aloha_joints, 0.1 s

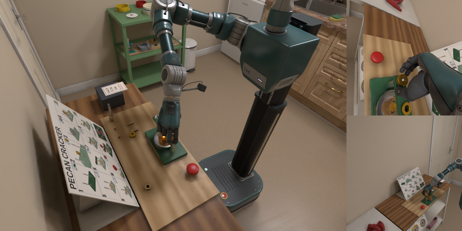R joints 109 28 -118 111 -102 33 -147, 491 66 132, 1 0 -100, 53 85 1, 34, tips 15 22 125, 24 72 126, 6 71 125, -10 40 66, -21 40 59. Torso joints 721. Base. Camera 728 528 746, -32 -64 -70, -90 44 2
[1.897, 0.496, -2.065, 1.935, -1.786, 0.570, -2.571, 0.36, 0.015, 0.022, 0.125, 0.024, 0.072, 0.126, 0.006, 0.071, 0.125, -0.010, 0.040, 0.066, -0.021, 0.040, 0.059, 0.721, 0.000, 0.000, 0.000]

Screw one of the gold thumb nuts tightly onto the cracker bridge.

[1.896, 0.496, -2.065, 1.934, -1.786, 0.570, -2.570, 0.25, 0.015, 0.028, 0.125, 0.024, 0.065, 0.126, 0.006, 0.067, 0.126, -0.010, 0.040, 0.066, -0.021, 0.040, 0.059, 0.721, 0.000, 0.000, 0.000]
